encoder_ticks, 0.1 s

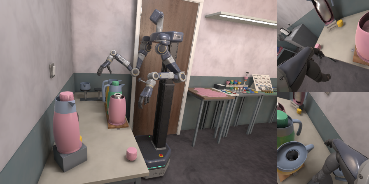R joints -25 30 33 98 8 -98 -38, 513 -136 342, -4 2 -100, 84 54 -2, 96, tips 15 -20 118, 21 114 119, 4 115 120, -13 115 117, -28 110 99. L joints -17 -36 43 119 4 -59 34, 270 417 219, -1 0 -100, -67 -74 1, 67, tips 15 -6 124, 24 -87 125, 7 -87 125, -10 -41 65, -22 -39 59. Torso joints 759. Base. Camera 615 1403 635, -28 -92 -29, -96 27 8
1769,2395,2425,3166,2140,937,1621,96,15,-20,118,21,114,119,4,115,120,-13,115,117,-28,110,99,1853,1639,2532,3402,2089,1375,2435,67,15,-6,124,24,-87,125,7,-87,125,-10,-41,65,-22,-39,59,759,0,0,2048

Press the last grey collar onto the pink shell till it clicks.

1809,2439,2428,3100,2081,996,1657,96,15,-21,118,21,114,119,4,115,120,-12,115,117,-29,113,96,1853,1639,2532,3402,2089,1375,2435,66,15,-6,124,24,-88,125,7,-87,125,-10,-41,65,-21,-39,59,759,0,0,2048
